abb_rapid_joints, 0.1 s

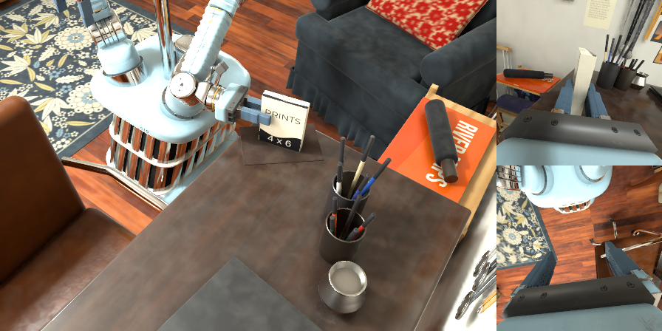R joints -60 21 -4 61 -11 115 53, 311 35 182, 0 0 -100, 0 100 0, 94. L joints 14 -17 -9 133 -115 92 -57, 225 595 89, -22 98 2, 98 22 1, 26. Torso joints 237. Camera 903 994 849, -53 -35 -77, -59 81 4
T_ROB_R: MoveAbsJ [-59.8,21.2,-3.5,60.7,-10.5,114.7,53.4], vmax, fine, tool0;
T_ROB_R: g_MoveTo 94.0;
T_ROB_L: MoveAbsJ [14.2,-16.7,-9.1,133.4,-114.8,92.5,-57.1], vmax, fine, tool0;
T_ROB_L: g_MoveTo 26.0;
Set_torso [236.9];

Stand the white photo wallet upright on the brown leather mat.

T_ROB_R: MoveAbsJ [-59.8,21.3,-3.5,60.5,-10.5,114.8,53.4], vmax, fine, tool0;
T_ROB_L: MoveAbsJ [14.2,-16.6,-9.2,133.5,-114.6,92.4,-57.2], vmax, fine, tool0;
T_ROB_L: g_MoveTo 21.2;
